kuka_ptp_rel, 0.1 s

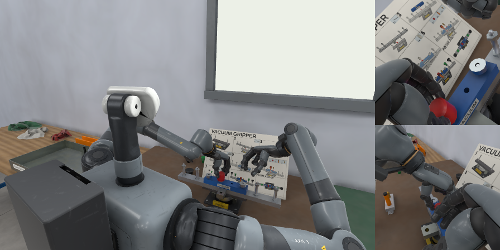R joints 46 58 -14 102 119 -92 6, 495 -148 232, -53 31 -79, 51 86 0, 35, tips 17 21 124, 26 73 125, 6 73 125, -13 40 67. L joints 96 58 -89 126 58 -64 85, 532 -10 144, 2 -2 -100, -96 26 -3, 25, tips 16 -25 123, 25 -67 125, 6 -67 124, -14 -42 56. Torso joints 589. Base. Camera -212 -370 648, 76 56 -31, 59 -81 -1

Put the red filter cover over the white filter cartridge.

R: GRIP(35.0)
L: PTP_REL {A1 -0.19, A2 -0.05, A3 -0.10, A4 -0.04, A5 -0.28, A6 0.09, A7 0.08}
L: GRIP(10.3)
